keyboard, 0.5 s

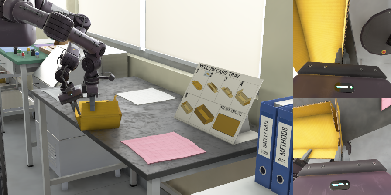R -239 610 1944, -2 99 12, 17 12 -98, 2. L -334 698 2137, 32 95 6, -93 32 -16, 2. Base. Camera 1523, 0 28 96, 100 0 0

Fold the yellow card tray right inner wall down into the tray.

R> a4 r6 w28 k11 l2 x2 L> x2
